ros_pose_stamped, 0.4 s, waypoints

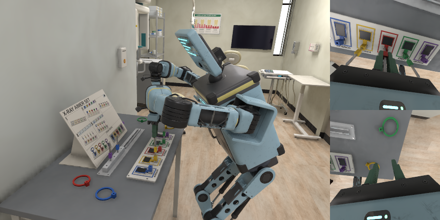R 387 -385 173, 0 0 -100, 1 -100 0, 37. L 424 46 114, 1 0 -100, -34 -94 -1, 12. Base. Camera 512 1058 605, -13 -93 -33, -99 12 3
right_pose: {position: {x: 0.3869, y: -0.3855, z: 0.1727}, orientation: {x: 1.000, y: 0.006, z: 0.000, w: 0.002}}
right_gripper: {position: 0.0370}
left_pose: {position: {x: 0.4240, y: 0.0460, z: 0.1136}, orientation: {x: -0.985, y: 0.172, z: -0.005, w: 0.002}}
left_gripper: {position: 0.0117}
base: {forward: 0.0000, left: 0.0000, turn_left: 0.000}

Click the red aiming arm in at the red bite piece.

right_pose: {position: {x: 0.3874, y: -0.3855, z: 0.1736}, orientation: {x: 1.000, y: 0.005, z: 0.001, w: 0.002}}
left_pose: {position: {x: 0.3986, y: 0.0487, z: 0.1090}, orientation: {x: -0.985, y: 0.172, z: -0.002, w: 0.001}}
left_gripper: {position: 0.0000}
base: {forward: 0.0000, left: -0.0001, turn_left: 0.000}
